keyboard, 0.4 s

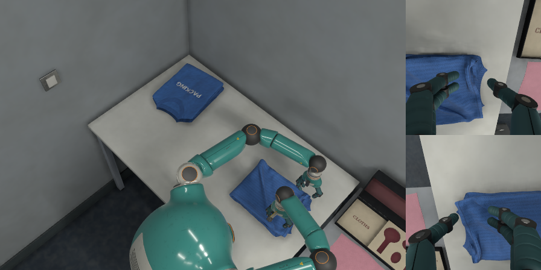R 326 1692 682, 4 100 -4, -70 6 72, 52, tips 0 -36 146, 12 34 147, -12 33 147. L 475 1686 820, 4 100 -4, 70 -6 -71, 50, tips 0 34 145, 12 -33 146, -12 -34 147. Base. Camera 1801, 0 83 56, 100 0 0

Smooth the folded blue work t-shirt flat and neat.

R> a31 f2 w30 x7 thumb 0 1 0 index 0 -1 0 middle 0 -1 0 L> a27 f2 w30 i1 j1 x6 thumb 0 9 3 index 0 -4 2 middle 0 -3 2
